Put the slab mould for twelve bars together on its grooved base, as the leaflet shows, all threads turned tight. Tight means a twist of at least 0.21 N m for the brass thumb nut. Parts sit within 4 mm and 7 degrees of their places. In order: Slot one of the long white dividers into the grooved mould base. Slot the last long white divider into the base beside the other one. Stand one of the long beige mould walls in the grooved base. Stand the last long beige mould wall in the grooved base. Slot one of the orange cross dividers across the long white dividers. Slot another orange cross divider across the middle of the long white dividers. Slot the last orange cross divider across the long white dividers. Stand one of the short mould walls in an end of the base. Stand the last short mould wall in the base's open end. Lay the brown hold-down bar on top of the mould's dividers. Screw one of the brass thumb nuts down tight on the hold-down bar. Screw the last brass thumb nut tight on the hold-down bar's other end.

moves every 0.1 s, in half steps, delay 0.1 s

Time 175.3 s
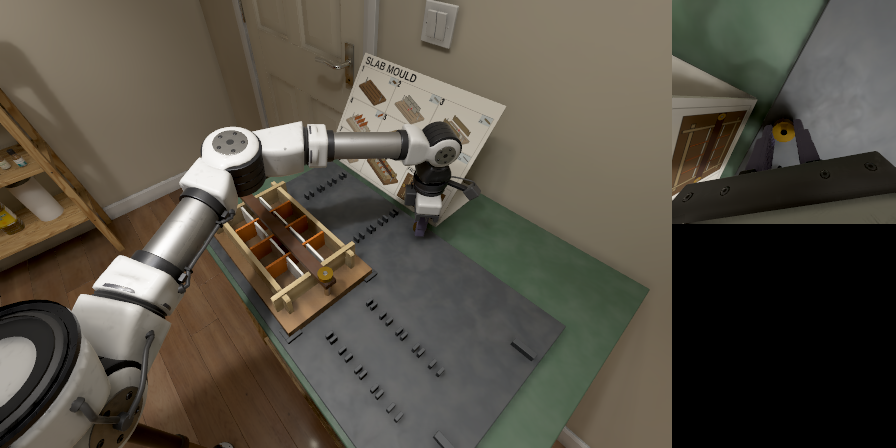C548 R544642375499600501486501401027e456575355

R464454507500472500500
R454474509500464500500
R450488509500460500500
R450490509500460500500
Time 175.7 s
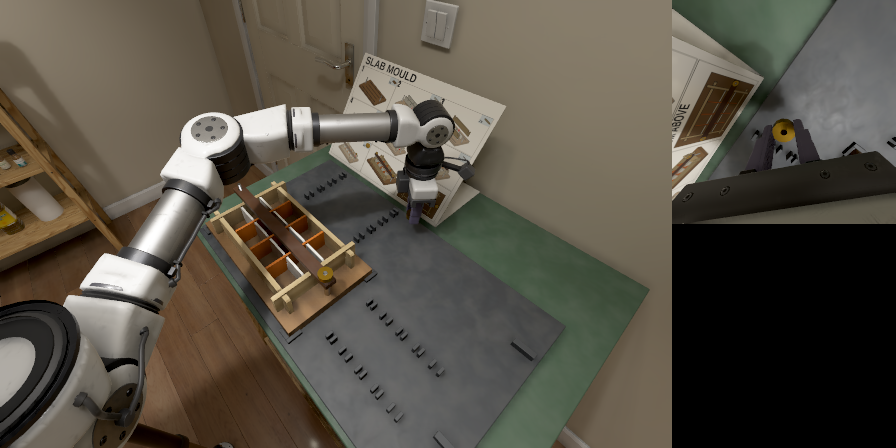C548 R538633376499600501504501400027e449570355

R450490509500460500500
R450490509500460500500
R452490509500460502500
R452490509500460502500
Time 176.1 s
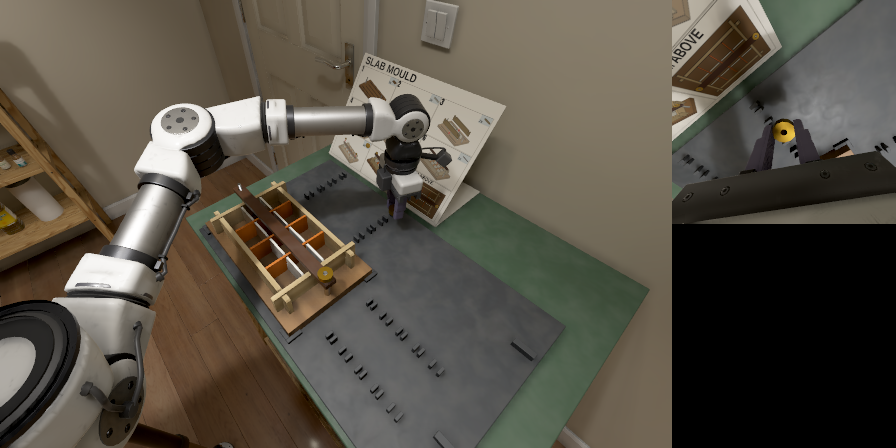C548 R528631378499600501531501405027e440566356

R450490509500460500500
R450490509500460500500
R450490509498460500500
R452490509498460500500
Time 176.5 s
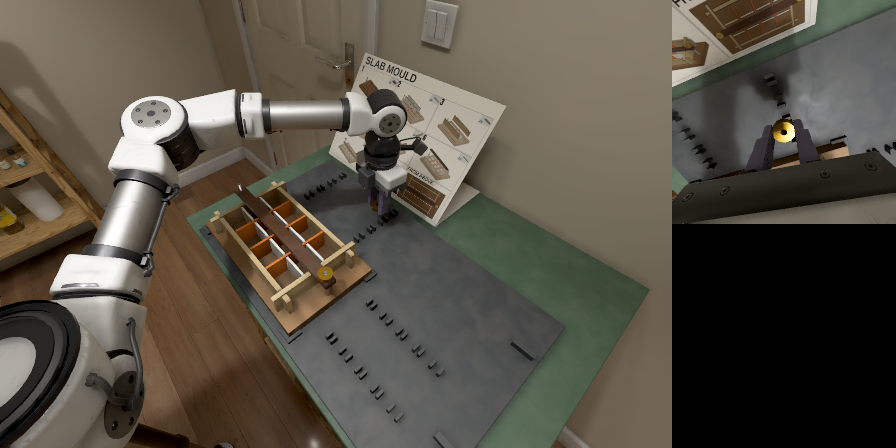C548 R518629380499600501557502418027e430563356

R450490509500460500500
R450490509500460502500
R450490507500460502500e458492493
R450490509500458500500e456490491
